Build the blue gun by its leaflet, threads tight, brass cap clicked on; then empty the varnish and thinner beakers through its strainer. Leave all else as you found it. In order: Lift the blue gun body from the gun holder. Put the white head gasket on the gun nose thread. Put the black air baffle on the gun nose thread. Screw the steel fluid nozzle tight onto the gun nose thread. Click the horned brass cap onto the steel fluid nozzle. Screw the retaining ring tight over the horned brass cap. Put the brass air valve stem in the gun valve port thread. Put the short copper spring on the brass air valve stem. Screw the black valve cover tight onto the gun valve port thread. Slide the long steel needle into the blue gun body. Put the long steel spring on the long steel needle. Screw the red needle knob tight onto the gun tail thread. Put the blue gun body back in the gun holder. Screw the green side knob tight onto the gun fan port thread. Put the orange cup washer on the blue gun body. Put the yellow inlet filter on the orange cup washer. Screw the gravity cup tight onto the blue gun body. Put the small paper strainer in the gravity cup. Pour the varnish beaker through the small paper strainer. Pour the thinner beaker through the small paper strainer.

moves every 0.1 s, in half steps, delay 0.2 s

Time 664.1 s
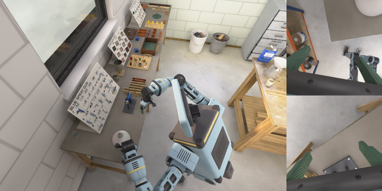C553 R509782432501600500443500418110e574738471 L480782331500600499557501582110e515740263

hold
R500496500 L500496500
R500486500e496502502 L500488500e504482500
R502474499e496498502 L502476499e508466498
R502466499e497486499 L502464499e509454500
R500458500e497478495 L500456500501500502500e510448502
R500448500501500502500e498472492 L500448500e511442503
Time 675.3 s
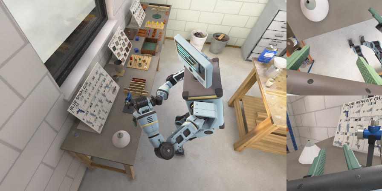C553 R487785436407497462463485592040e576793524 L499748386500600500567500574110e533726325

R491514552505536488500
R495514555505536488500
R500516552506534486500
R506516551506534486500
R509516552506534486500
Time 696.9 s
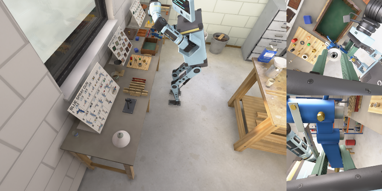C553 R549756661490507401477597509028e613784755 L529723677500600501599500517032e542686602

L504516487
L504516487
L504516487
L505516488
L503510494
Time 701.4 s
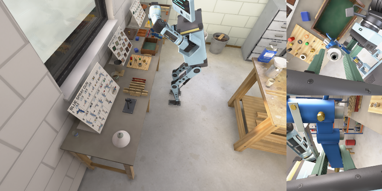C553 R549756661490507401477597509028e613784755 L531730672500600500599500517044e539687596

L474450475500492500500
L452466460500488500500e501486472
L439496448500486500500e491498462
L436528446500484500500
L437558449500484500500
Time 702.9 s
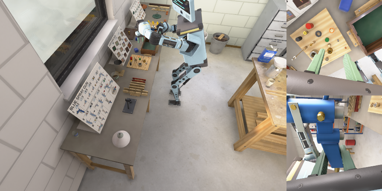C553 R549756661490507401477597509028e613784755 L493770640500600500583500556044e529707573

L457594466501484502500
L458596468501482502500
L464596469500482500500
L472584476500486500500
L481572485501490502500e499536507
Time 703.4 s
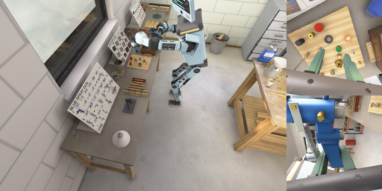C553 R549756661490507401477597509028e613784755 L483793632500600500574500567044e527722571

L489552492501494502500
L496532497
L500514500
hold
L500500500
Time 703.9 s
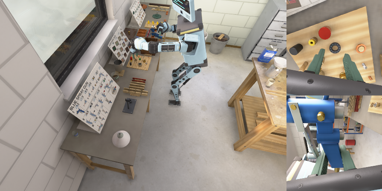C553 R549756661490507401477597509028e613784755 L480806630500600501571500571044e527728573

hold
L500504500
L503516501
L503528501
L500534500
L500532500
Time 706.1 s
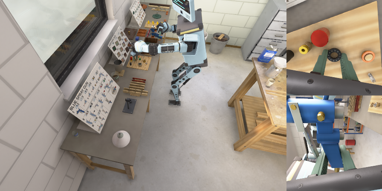C553 R549756661490507401477597509028e613784755 L480816630500600500571500571030e528735575

L504462503500498500500e496472493
L511444508500494500500e495460491
L520430517500488500500e496456493
L530416527500484500500e499450494
L538410534501482497500e500446500
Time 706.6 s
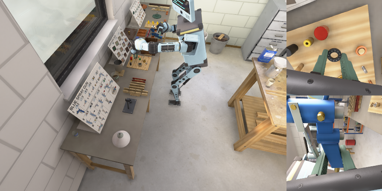C553 R549756661490507401477597509028e613784755 L482805632499600500567500574030e527727573

L543408539501482497500
L544406540500482500500
L545408542500480500500
L545412542499480498500e508448520
L545412542499482498500e510448524
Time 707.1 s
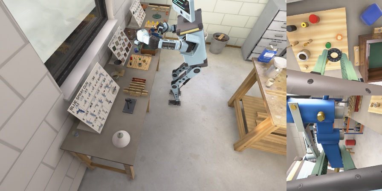C553 R549756661490507401477597509028e613784755 L493780642499600500553500585030e528713574

L547410543500482500500e512450523
L547410543502482499500e514448527
L547410543502482499500
L548412545499480498500
L547414543499480498500
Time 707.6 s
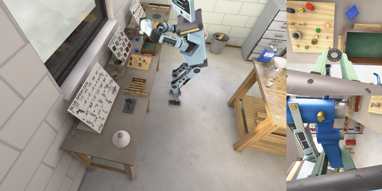C553 R549756661490507401477597509028e613784755 L506755654499600501537500593030e532699581

L548412545500482500500
L548414545500482500500e530450541
L551416546500482500500e533452546
L548426545500484500500e534458543
L540448538502486499500
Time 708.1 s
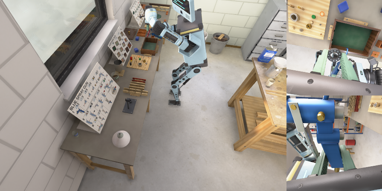C553 R549756661490507401477597509028e613784755 L518731666500600500520500598030e539686592

L531468529502490499500
L517496516500494500500
L508512507
hold
L500504500
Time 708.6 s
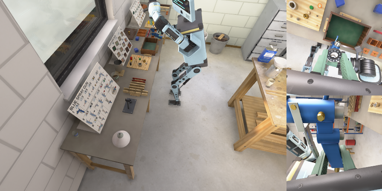C553 R549756661490507401477597509028e613784755 L526725673500600500511500599030e543682598

hold
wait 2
L506504499
L514506497
L517508498
L517506498
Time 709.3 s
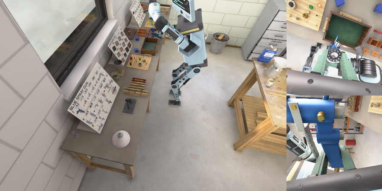C553 R549756661490507401477597509028e613784755 L527726673500600500511500599030e542682597

L517506498
L515506499
L509504500502498499500
hold
hold
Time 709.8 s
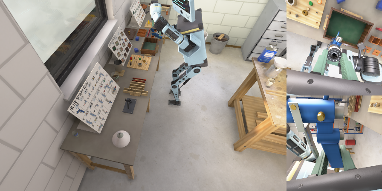C553 R549756661490507401477597509028e613784755 L531728672500600500511500599030e542682596

hold
hold
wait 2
L500498500498502488500
L500498500498502474500
L498502501497500472500
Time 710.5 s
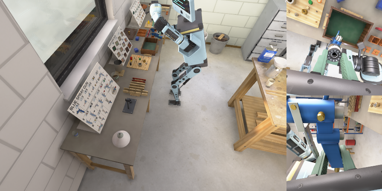C553 R549756661490507401477597509028e613784755 L531728672506600500511499599030e541683596

L498504501497500477500
L500504500499500485500
L500504500500500496500
L502502499
L504502498
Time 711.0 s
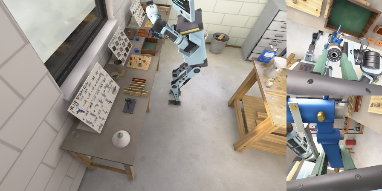C553 R549756661490507401477597509028e613784755 L531729672521598499511499599030e540688600

L504500500
L504500500
L503500501501500511500e505486493
L502500499502500521500
L502500499501500524500
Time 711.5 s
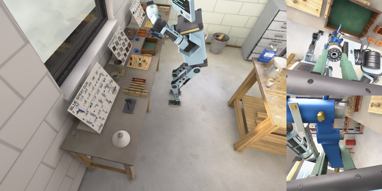C553 R549756661490506401476597509028e613784755 L531729672517598499511499599030e540687599

L502502499503500523500
L500504500502500517500
L497504499
L498504501
L498506501500500500500
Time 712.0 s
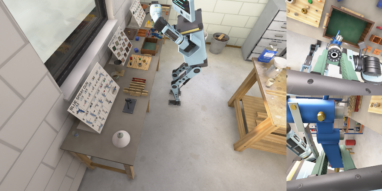C553 R549756661490507401477597509028e613784755 L531729672500600500511499599030e541683596

L500504500
hold
hold
L500500500500500500511
hold
hold
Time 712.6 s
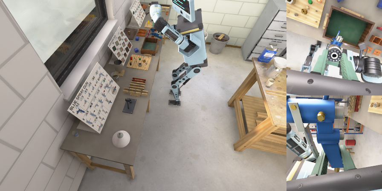C553 R549756661490507401477597509028e613784755 L531730672500600500511499599030e541683596

hold
L496486497e507488501
L492464493
L474450480
L447454462500502500500
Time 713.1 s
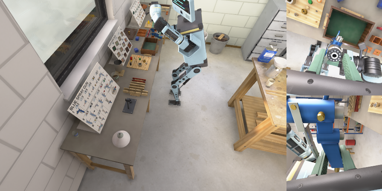C553 R549756661490507401477597509028e613784755 L530727672500600500511500599041e542681596

L423464448
L413476441500504500500
L416492438e489508470
L419510432e486512460
L434532429501502502500e479520448
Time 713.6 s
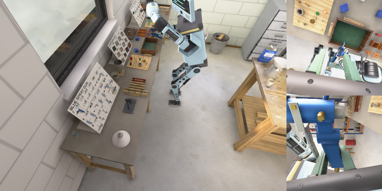C553 R549756661490507401477597509028e613784755 L513719660500600501514499599041e540682589

L452556426498504501500e477532433
L472576429498504501500e479534425
L489586436e484536421
L504592444500502500500e489538422
L511594447e493538429
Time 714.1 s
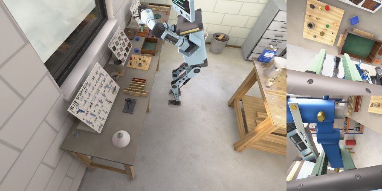C553 R549756661490507401477597509028e613784755 L499732641500600500516500599041e535690571

L517596451500502500500e493542438
L521596453500504500500e496542444
L523596454e498540449
L524596456500502500500e502540452
L524598456e502544456
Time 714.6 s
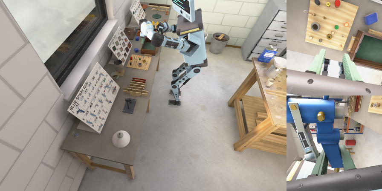C553 R549756661490507401477597509028e613784755 L504758627500600500519500598041e534701554

L523596457500502500500e504542460
L521598458497504499500
L520600460
L519594467500502500500
L514582475
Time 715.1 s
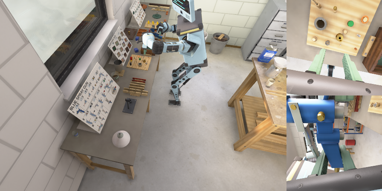C553 R549756661490507401477597509028e613784755 L510785615500600500521500598041e534713543

L508564485500502500500e501526493
L503544494e497514504
L500524500
L500510500
hold
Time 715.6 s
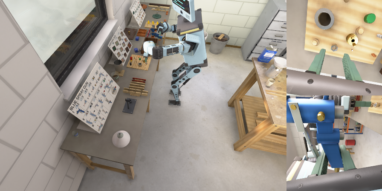C553 R549756661490507401477597509028e613784755 L513803611500600500523500597041e534720541

hold
L502512499500500500494
L502526499
L502530499500500500495
L502528499
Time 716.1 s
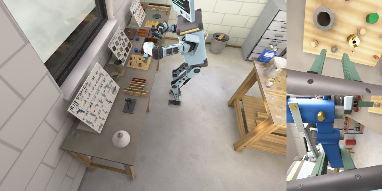C553 R549756661490507401477597509028e613784755 L513806611500600500523500597035e534722542

L502526499
L500522500
L500514500
hold
hold
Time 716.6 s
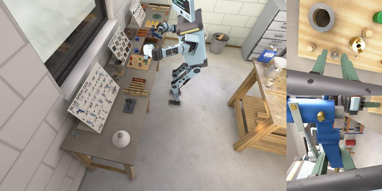C553 R549756661490507401477597509028e613784755 L514813610500600500523500597032e534726542

hold
L500498500500502500468
hold
hold
hold
L500492500
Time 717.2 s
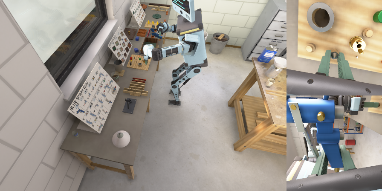C553 R549756661490507401477597509028e613784755 L514812610500600500523500597017e534726542

L500476500
L501456506500496500500
L505442513500492500500e501466502
L507428526500488500500e498458513
L510416540500484500500e494456523
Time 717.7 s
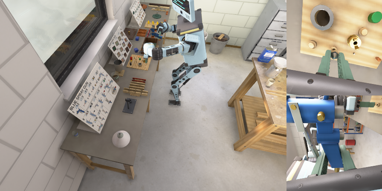C553 R549756661490507401477597509028e613784755 L514804612500600500521500598017e534721542

L513410552500482500500e492458531
L515408555500482500500e493454538
L516408557500482500500e494454544
L513408561500482500500e496452545
L514412562502482499500e497454551
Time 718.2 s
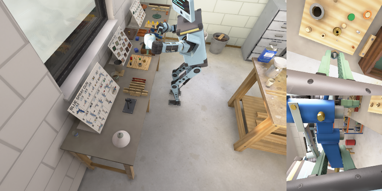C553 R549756661490507401477597509028e613784755 L517780625499600500504500600017e533709551

L514412562502482499500e498454553
L516412561500482500500e504454555
L516410561500482500500e509448556
L516412561500482500500
L516412561502482499500
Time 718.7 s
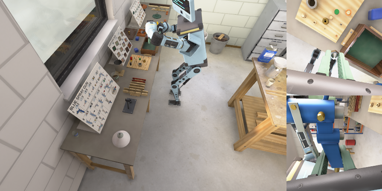C553 R549757661490507401477597509028e613784755 L521753643500600500485500599017e533696565

L517414563502482499500
L515414564500482500500
L516416566500482500500
L516420566500482500500e532458571
L515434560501484502500
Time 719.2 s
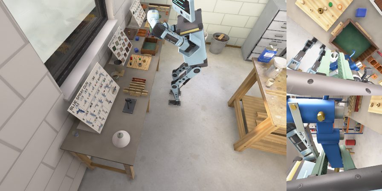C553 R549756661490507401477597509028e613784755 L525732659500600500470500595017e538685583

L512454550501488502500
L509482534500492500500
L504506516502496499500
L500516504502498499500
hold
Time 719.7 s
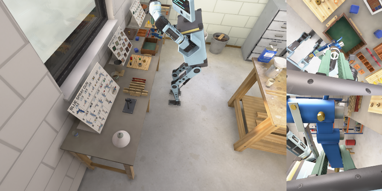C553 R549756661490507401477597509028e613784755 L528723671500600500460500592017e543680596

L500502500
hold
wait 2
L508502503
L514506506
L515506508499500503500
